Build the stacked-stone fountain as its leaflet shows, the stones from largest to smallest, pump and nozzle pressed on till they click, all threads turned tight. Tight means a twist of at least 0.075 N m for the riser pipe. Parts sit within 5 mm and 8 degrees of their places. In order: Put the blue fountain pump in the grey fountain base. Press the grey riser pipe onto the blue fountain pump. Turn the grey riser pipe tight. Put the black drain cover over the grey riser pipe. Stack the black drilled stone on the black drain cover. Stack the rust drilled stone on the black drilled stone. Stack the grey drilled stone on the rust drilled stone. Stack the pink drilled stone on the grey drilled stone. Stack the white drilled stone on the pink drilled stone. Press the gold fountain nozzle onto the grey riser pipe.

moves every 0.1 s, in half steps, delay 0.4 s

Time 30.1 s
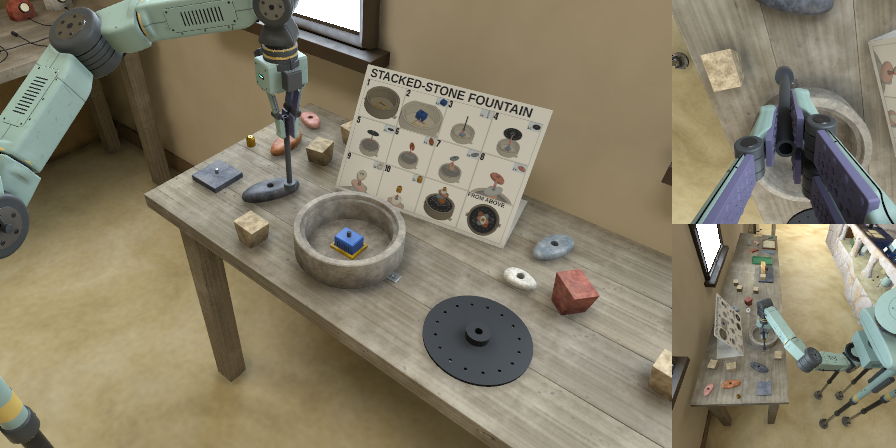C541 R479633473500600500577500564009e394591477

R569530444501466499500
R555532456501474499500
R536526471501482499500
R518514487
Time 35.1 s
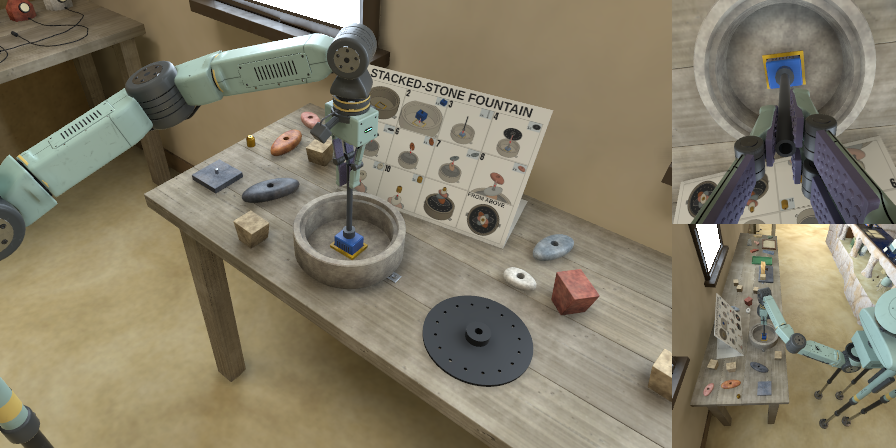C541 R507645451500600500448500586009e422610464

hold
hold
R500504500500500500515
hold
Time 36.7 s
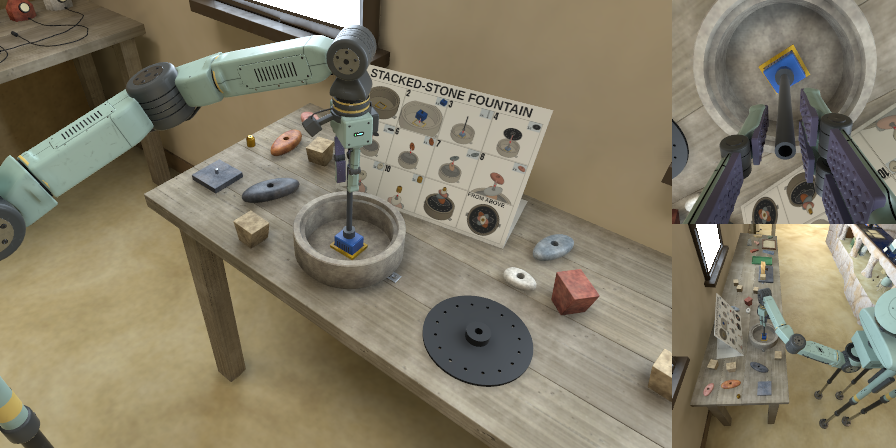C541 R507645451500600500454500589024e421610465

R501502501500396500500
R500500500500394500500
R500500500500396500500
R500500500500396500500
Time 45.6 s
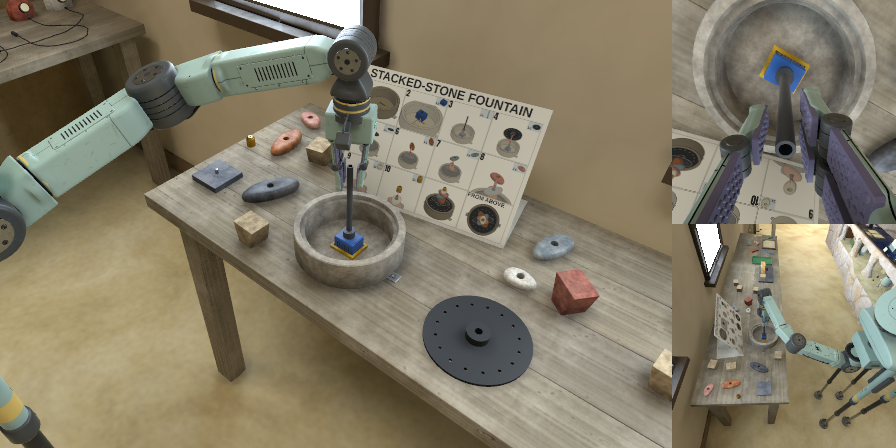C541 R507645451500600500400500501024e421609465

R499500501500396500500
R500500500500396500500
R500500500500396500500
R500500500500396500500
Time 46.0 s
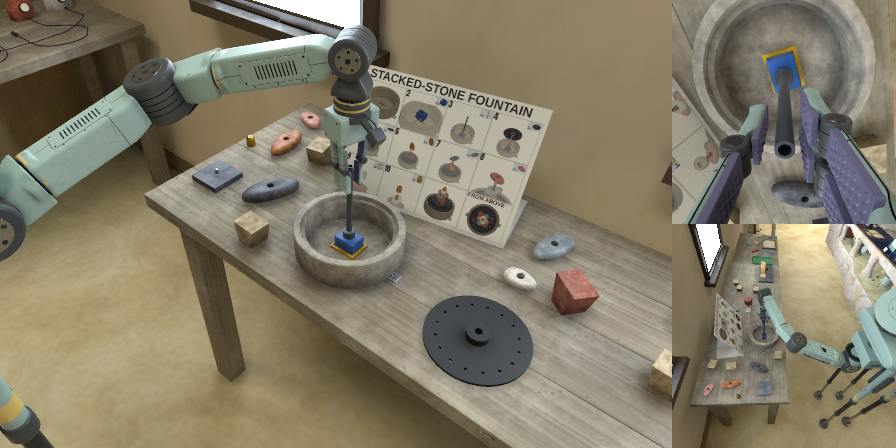C541 R507645451500600500429500429024e421607464

R499500501500396500500
R500498500501396499500
R499498499501396499500
R499500499500396500500
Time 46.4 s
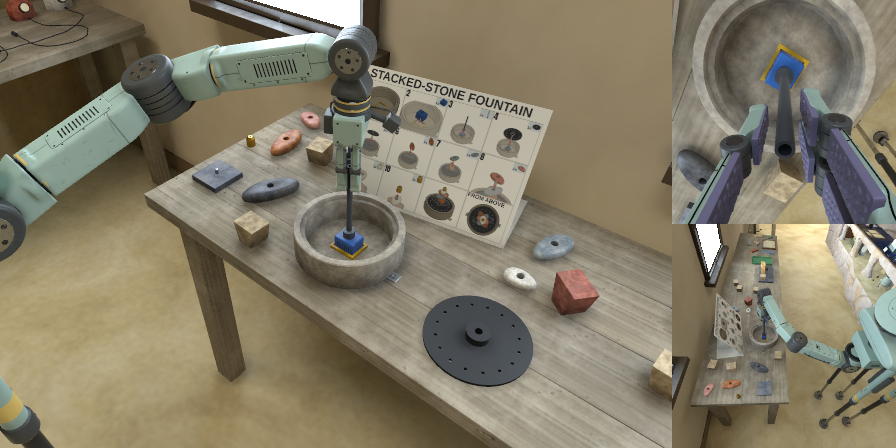C541 R507645451499600500501500400024e421606464

R500500500500394500500
R500500500500398500500
R500500500500396500500
R500500500500394500500e497498500
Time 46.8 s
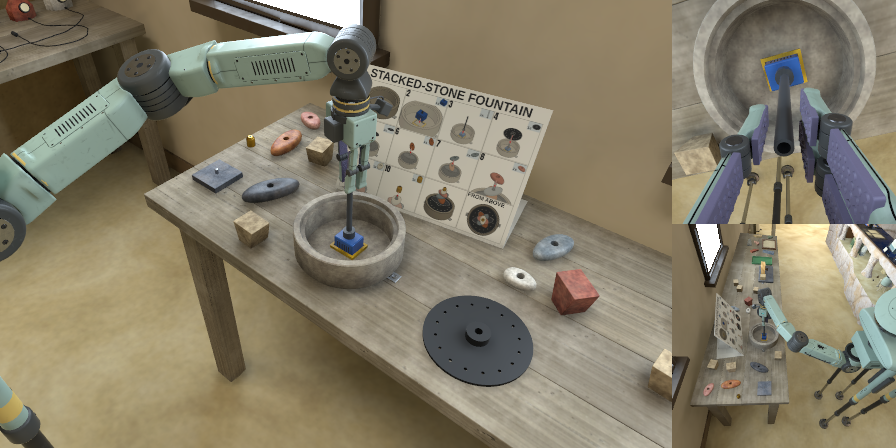C541 R507645451500600500573500431024e420604464

R499500499500396500500
R499500499500394500500
R500500500500396500500
R501500499500404500500
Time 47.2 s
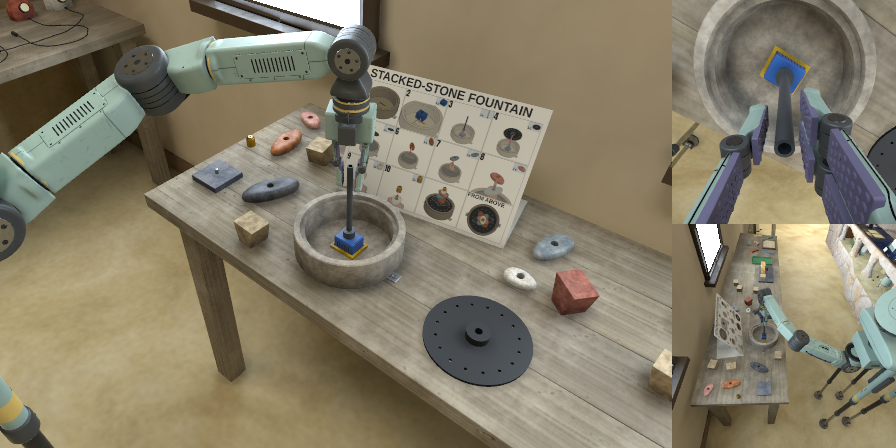C541 R507645451500600500600500503024e419602463

R501500499500420500500
R500500500500446500500
hold
R500498500500496500500
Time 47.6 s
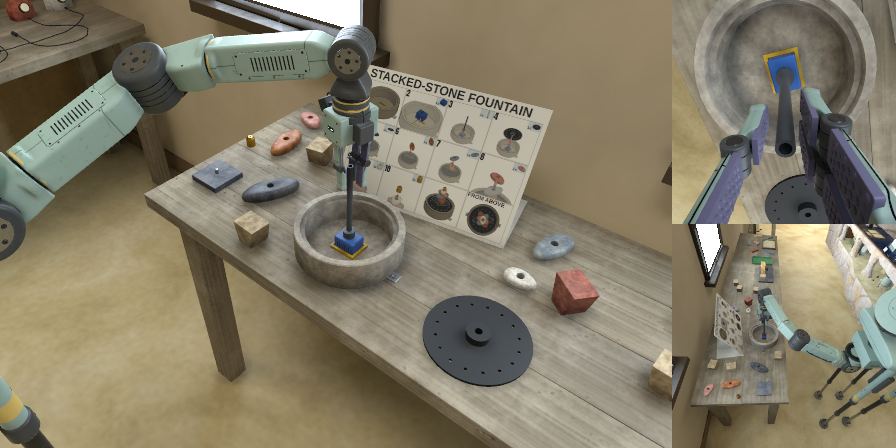C541 R507645451500600500569500572024e419600462

hold
R500500500500500500476
hold
hold
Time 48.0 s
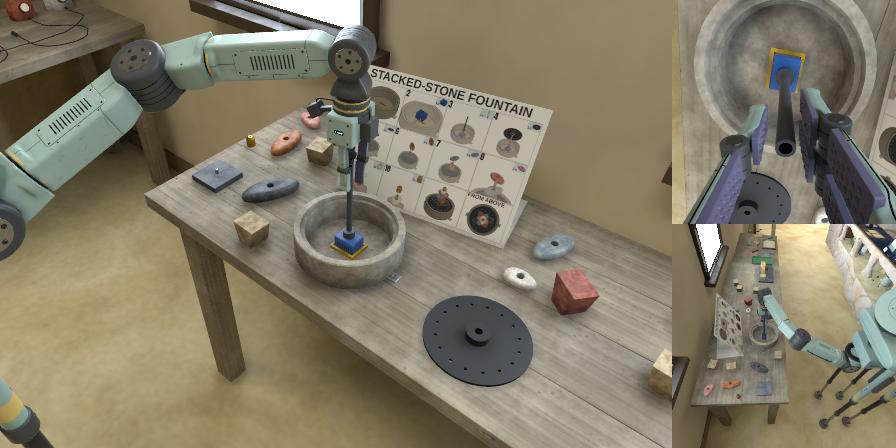C541 R507645451499600500550500587024e419599462

hold
hold
hold
hold
hold
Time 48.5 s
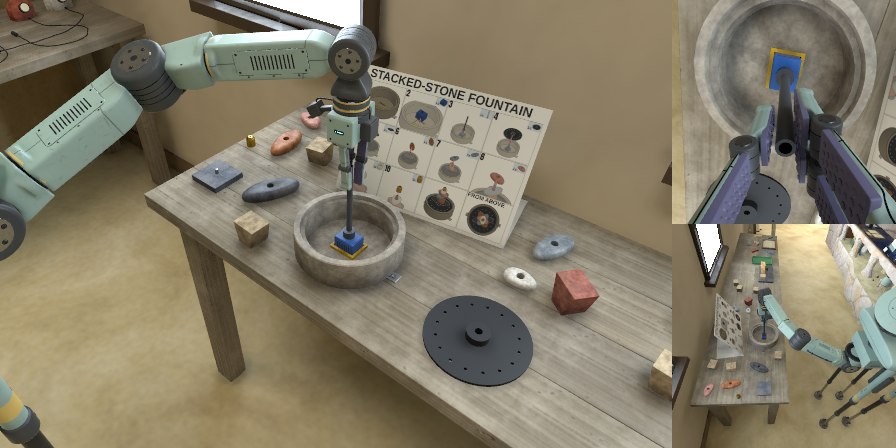C541 R507645451499600500550500587010e419599462

hold
hold
R500500500500528500500
R500500500500558500500
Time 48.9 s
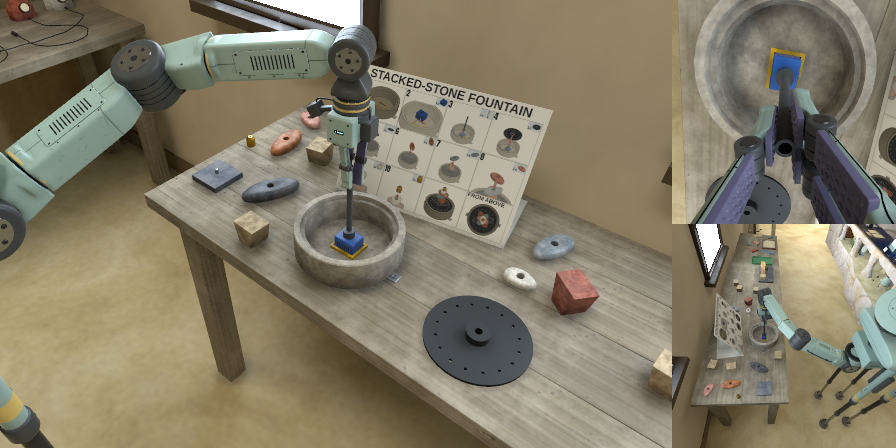C541 R507645451499600500550500587009e419599462

R500500500499582499500
R500500500499596499500
R500500500500604500500
R501500501500604500500
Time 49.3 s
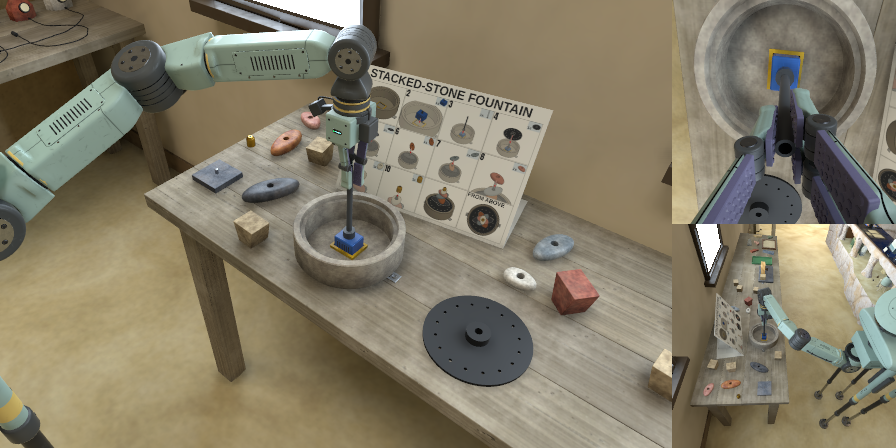C541 R507645451499600500567500574009e419600462

R500500500500604500500
R500500500500604500500
R500500500500606500500
R500500500500606500500
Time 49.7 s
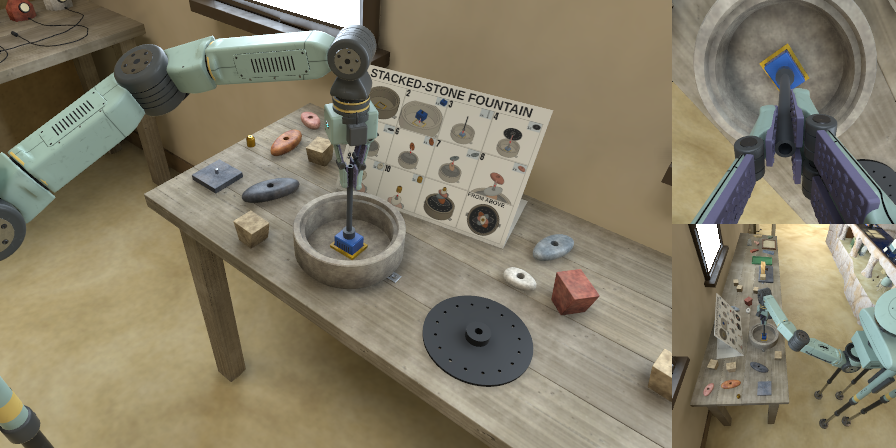C541 R507645451499600500600501508009e419602463

R500500500500604500500
R500500500500606500500
R500500500499604501500
R500500500499606501500
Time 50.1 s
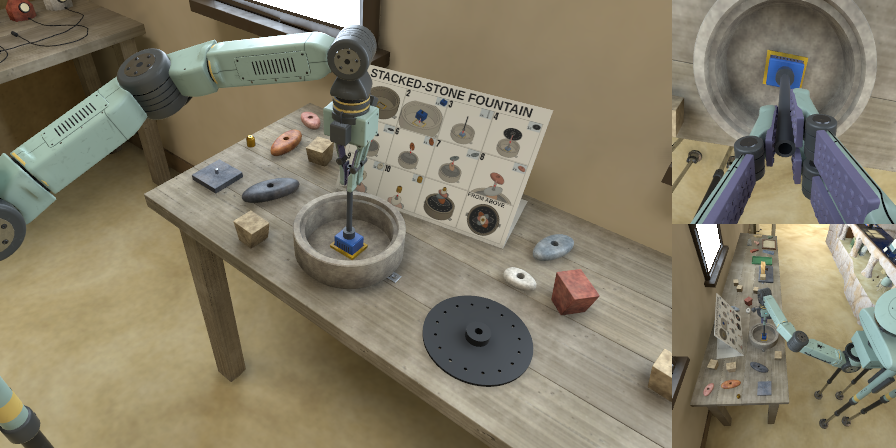C541 R507645451500600501576501435009e420604464

R500500500500606500500
R500500500500606500500
R500500500500604500500
R500500500500606500500
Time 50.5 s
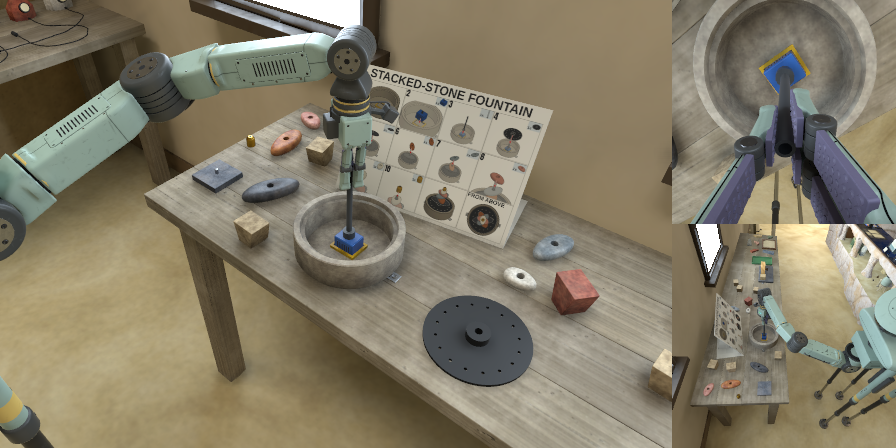C541 R507645451500600500506500400009e420606464

R500502500500606500500
R500502500500604500500
R500502500500604500500
R500502500499604501500
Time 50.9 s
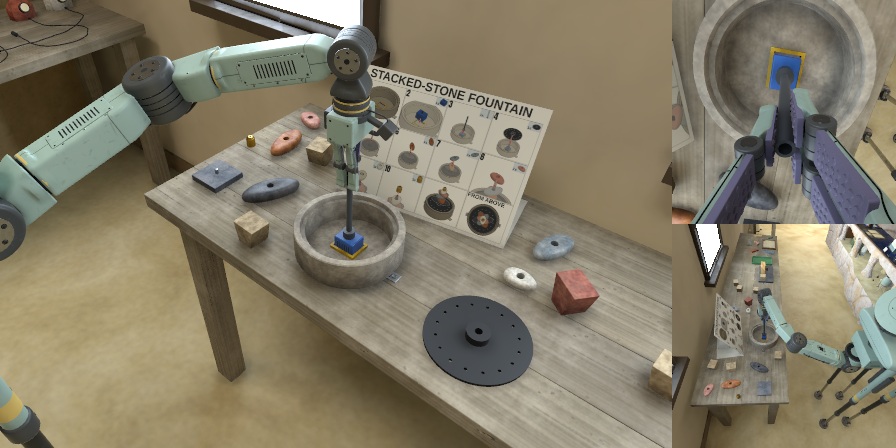C541 R507645451500600500433500426009e421608465

R500502500500604500500
R500502500500606500500
R500502500501604501500
R500502500501606501500
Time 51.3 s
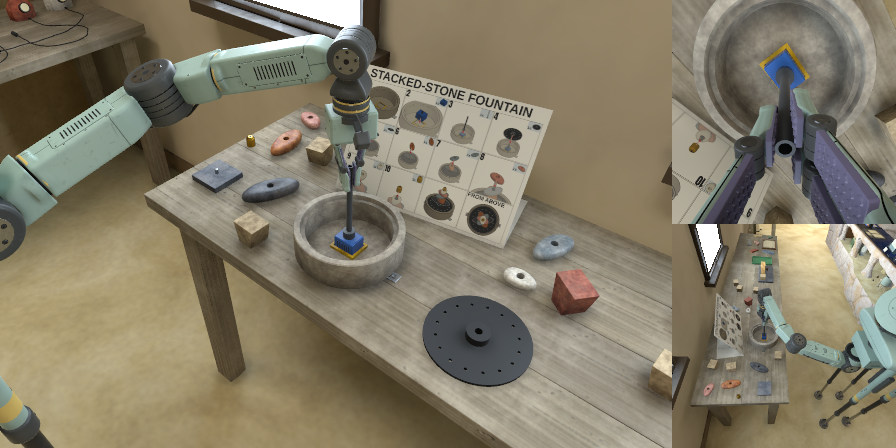C541 R507645451500600500400500495009e421609465

R500502500500606500500
R500502500500602500500
R500502500500590500500
R500502500500568500500
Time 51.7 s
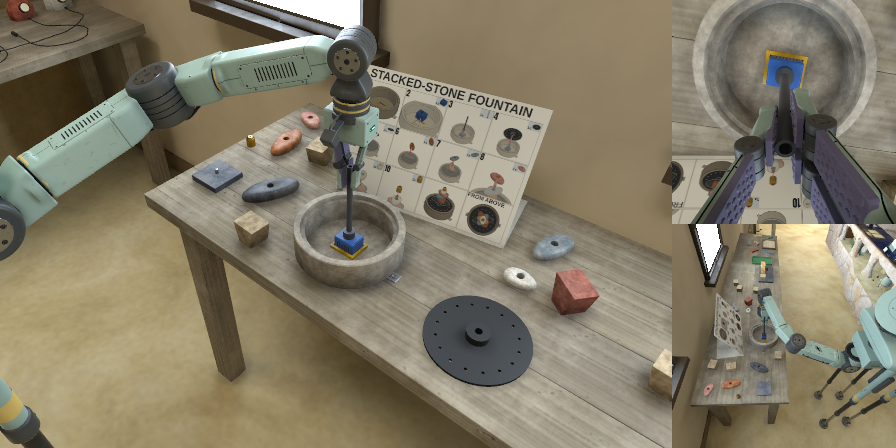C541 R507645451500600500427500569009e422610465

R500502500500538500500
R500502500500512500500
hold
hold
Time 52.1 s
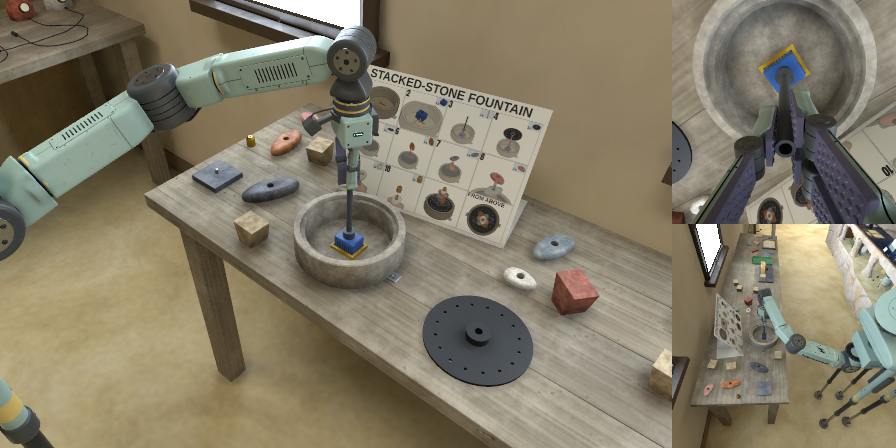C541 R507645451500600500484500599009e422611465

R500502500500500500515
hold
hold
hold
hold
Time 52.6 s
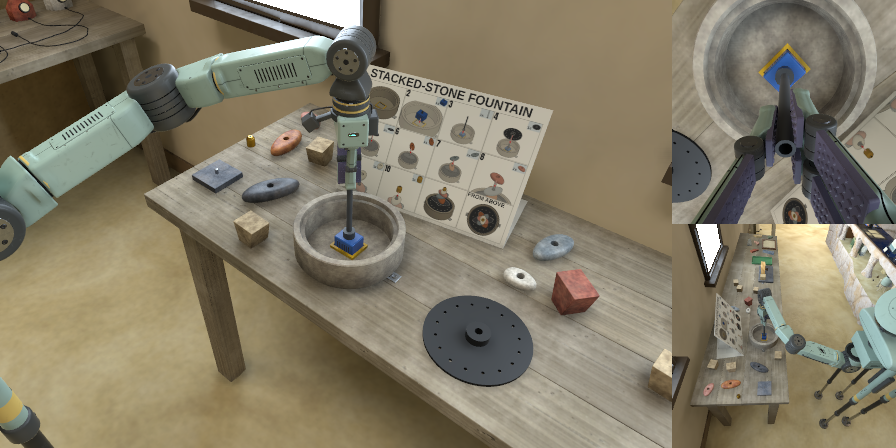C541 R507645451500600500490500599009e422611465

hold
R500500500500484500500
R500500500500458500500
R500498500500432500500
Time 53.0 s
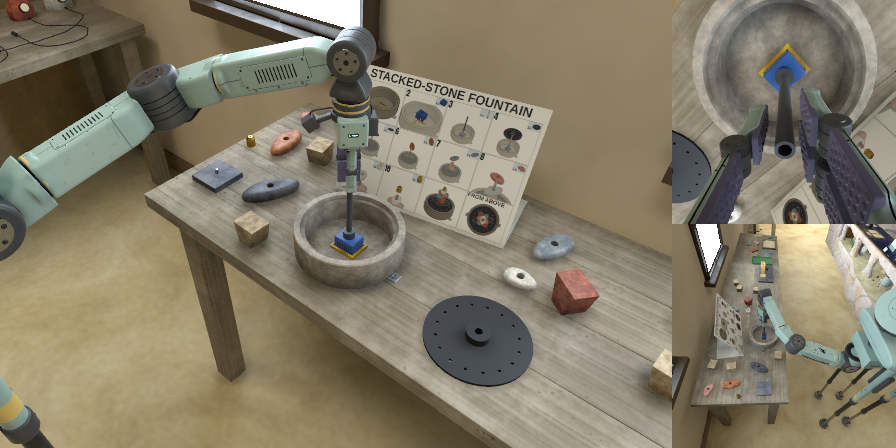C541 R507646451500600500490500599024e422611465

R501498501500412500500
R501500501500402500500
R500500500500396500500
R500500500500396500500
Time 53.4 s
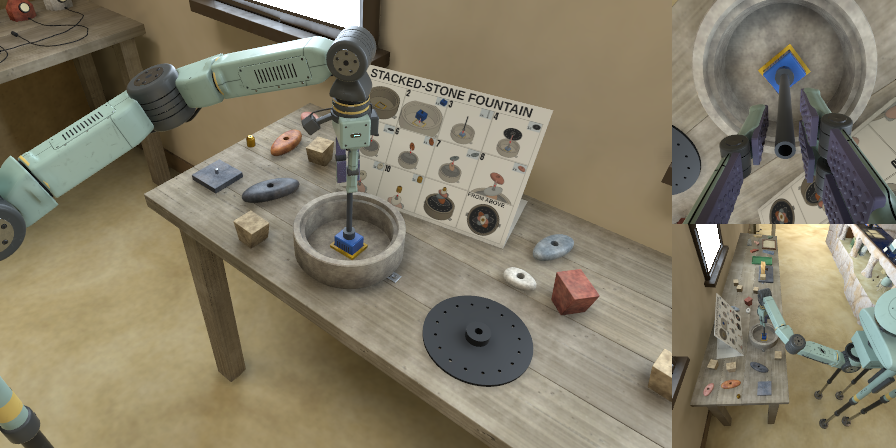C541 R507646451500600500468500595024e421610465

R500500500500396500500
R500500500500396500500e500502500
R500500500500394500500
R501500501500396500500
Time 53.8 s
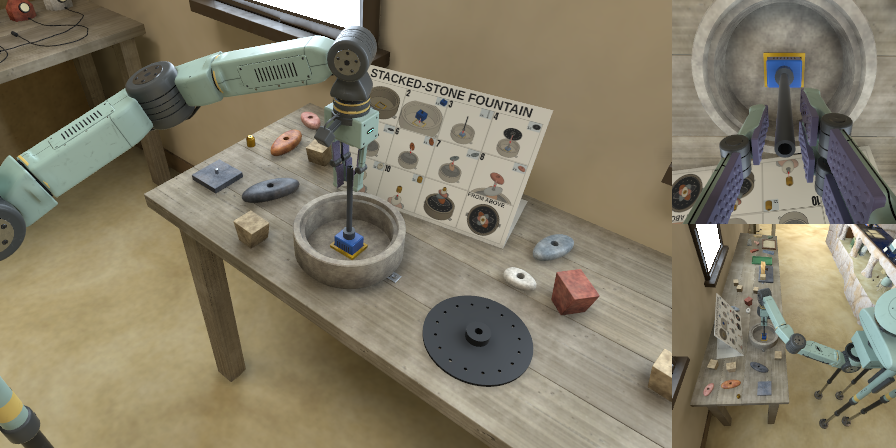C541 R507645451500600500412500548024e421609465

R501500501500396500500
R500500500500394500500
R499500501500396500500
R499498501501396499500
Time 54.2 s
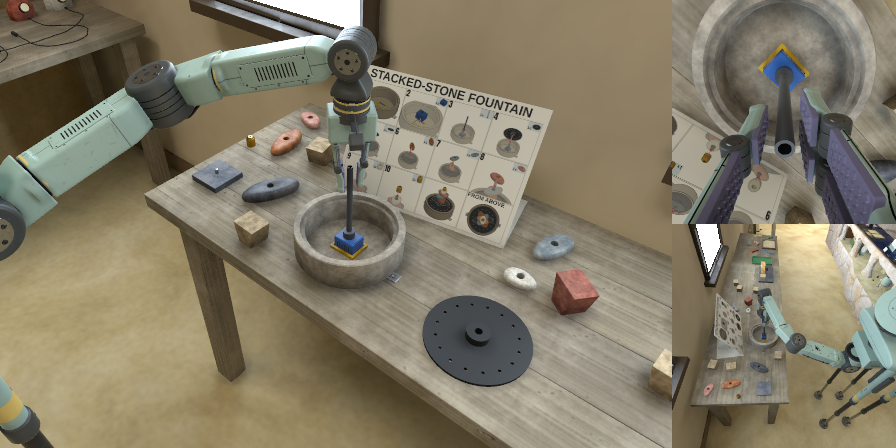C541 R507645451500600500404500471024e421609464

R500500500501394499500
R499500499500396500500
R499500501500394500500
R499500501500396500500
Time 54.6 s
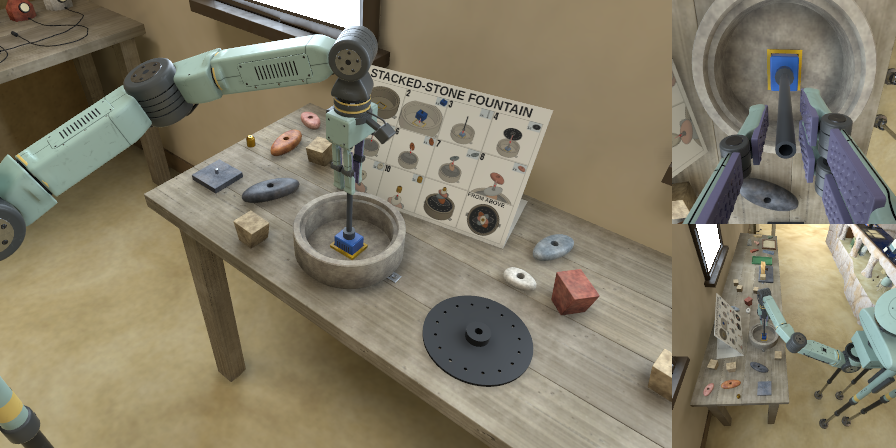C541 R507646451500600500454500411024e421607464

R500500500499396499500
R499498499500394500500
R499500499500396500500
R501500499500396500500
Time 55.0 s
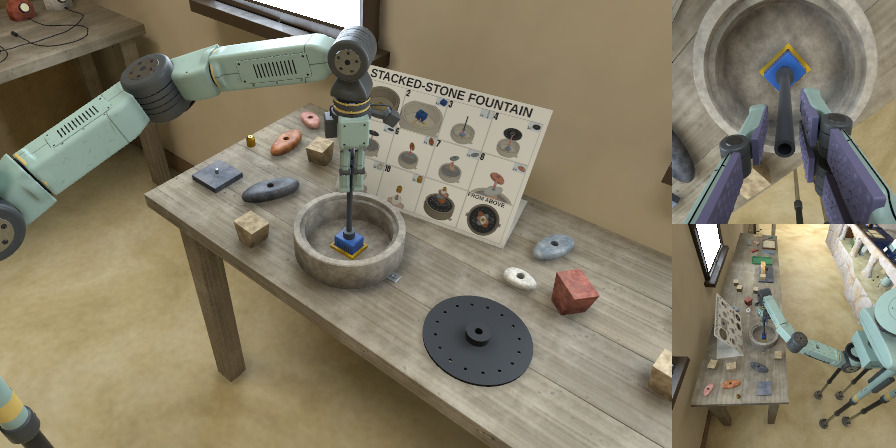C541 R507645451500600500540501408024e420605464

R500500500500394500500
R500498500500396500500
R500500500500396500500
R500500500500396500500
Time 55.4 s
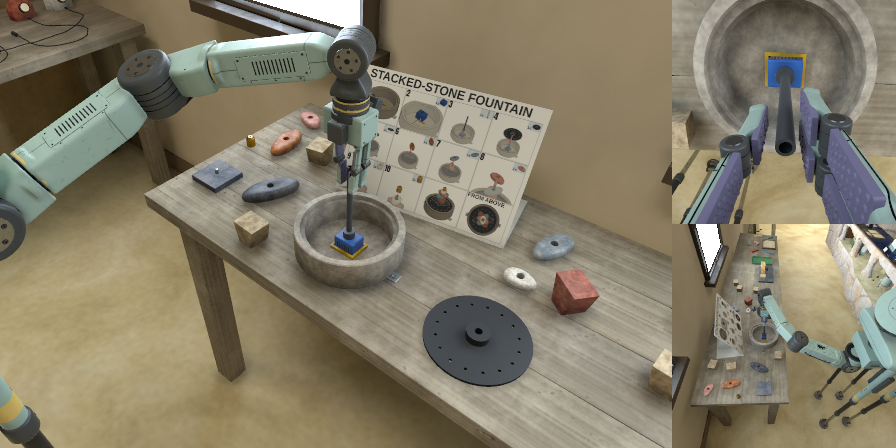C541 R507645451500600500590500455024e420603464

R501500499500394500500
R500500497500404500500
R499500499500420500500
R500500500500446500500
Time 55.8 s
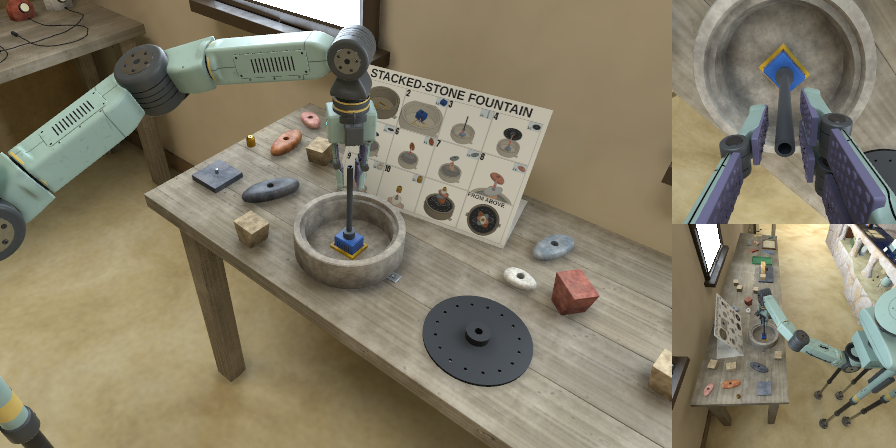C541 R507645451500600500591500541024e419601463

R501500501500476500500
R500500500
hold
R500500500500500500476
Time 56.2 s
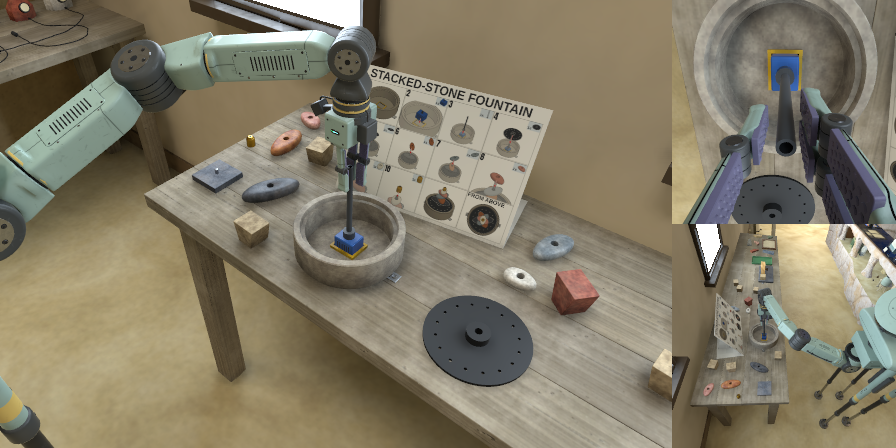C541 R507645451500600500555500583024e418599462

hold
R500500500
hold
hold
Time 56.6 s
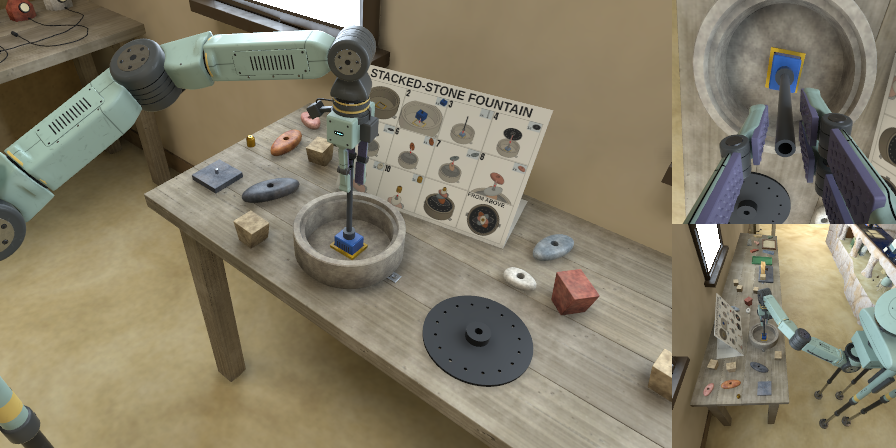C541 R507645451500600500550500587024e419599462

hold
hold
hold
hold
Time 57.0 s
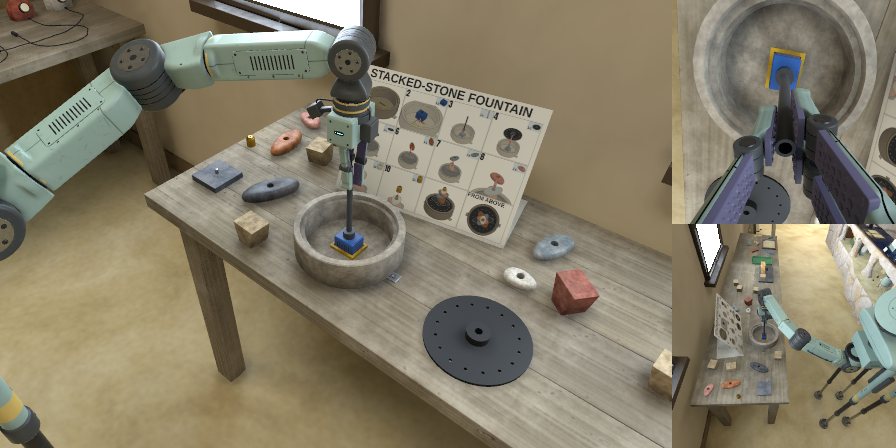C541 R507645451500600500550500587009e419599462

hold
R500500500500528500500
R500500500500560500500
R500500500500584500500
R500500500500600500500
